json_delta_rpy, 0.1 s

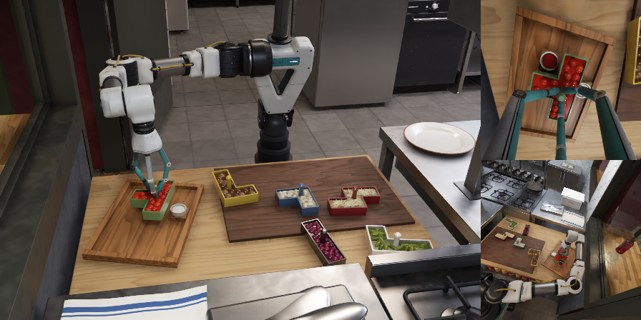R 549 -489 874, 0 4 -100, 51 86 4, 8, tips 0 -10 199, 10 6 199, -8 5 199. Base. Camera 1754 -418 1683, -85 13 -51, 15 99 0

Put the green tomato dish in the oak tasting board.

{"arm": {"position": {"x": 0.1, "y": -0.1, "z": -5.1}, "grip": 0.12}}
